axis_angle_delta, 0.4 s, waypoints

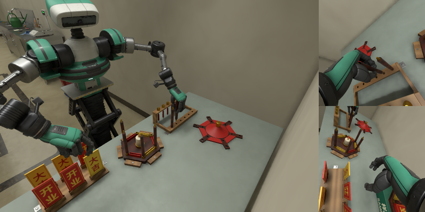R 541 -322 240, -1 1 -100, 56 83 1, 52, tips 15 13 124, 24 80 125, 6 81 125, -10 40 66, -22 39 59. L 535 247 120, 0 -1 -100, -100 -2 0, 7, tips 15 -33 124, 24 -56 126, 6 -55 126, -10 -40 60, -21 -39 54. Base. Camera 1018 -415 689, -57 61 -55, 73 68 -1

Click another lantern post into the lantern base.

right position: 0.0 0.0 0.0; gripper: 5.2; thumb: 0.0 -0.1 0.0; middle: 0.0 0.0 0.0; ring: 0.0 0.0 -0.1; little: 0.0 0.0 0.0
left position: -0.2 -0.7 10.0; rotation: 0.38 0.50 0.78 0.7; gripper: 0.0; thumb: 0.1 -1.8 -0.6; index: -0.2 0.8 -0.3; middle: 0.0 0.9 -0.5; ring: 0.0 -0.1 -0.2; little: 0.0 0.0 -0.2
base: 0.0 0.0 0.0
